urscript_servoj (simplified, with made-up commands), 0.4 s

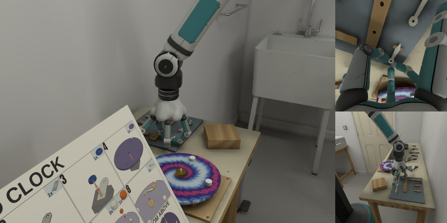R joints -18 59 88 0 33 -135, 606 182 19, -1 0 -100, -89 46 0, 24, tips 0 -20 132, 113 -37 129, 11 16 133, -12 16 133, -113 -36 129. Torso joints 835. Base. Camera 192 906 524, 45 -78 -43, -86 -50 1
servoj([-0.3190, 1.0302, 1.5372, 0.0030, 0.5776, -2.3520])
rq_move(217)
set_thumb([0.000, -0.020, 0.132])
set_index([0.113, -0.037, 0.129])
set_middle([0.011, 0.016, 0.133])
set_ring([-0.012, 0.016, 0.133])
set_little([-0.113, -0.036, 0.129])
set_torso([0.835])
set_base([0.000, 0.000, 0.0000])

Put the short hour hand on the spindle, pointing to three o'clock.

servoj([-0.3194, 1.0581, 1.5223, 0.0032, 0.5636, -2.3515])
set_ring([-0.013, 0.016, 0.133])
set_little([-0.113, -0.037, 0.129])
set_base([0.000, 0.000, 0.0002])
